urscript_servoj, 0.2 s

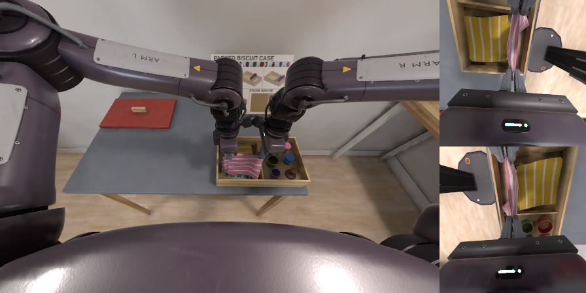R joints 123 42 -122 122 -66 20 77, 392 -150 173, -7 8 -99, 100 0 -7, 3. L joints 112 11 -107 105 -67 21 95, 392 -34 173, -7 -8 -99, -100 0 7, 6. Torso joints 725. Base. Head 0 56. Camera 127 -1 624, 56 0 -83, 0 -100 0
servoj([2.1458, 0.7339, -2.1342, 2.1301, -1.1548, 0.3560, 1.3478]) # right
rq_move(248) # right
servoj([1.9483, 0.1948, -1.8694, 1.8259, -1.1744, 0.3640, 1.6569]) # left
rq_move(241) # left
set_torso([0.725])
set_base([0.000, 0.000, 0.0000])
set_head([0.0005, 0.9782])

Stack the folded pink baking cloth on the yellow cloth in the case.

servoj([2.1030, 0.7095, -2.1487, 2.0786, -1.1474, 0.3817, 1.3194]) # right
rq_move(247) # right
servoj([1.9181, 0.1822, -1.8960, 1.7827, -1.1593, 0.3936, 1.6269]) # left
rq_move(244) # left
set_base([0.000, 0.000, -0.0001])
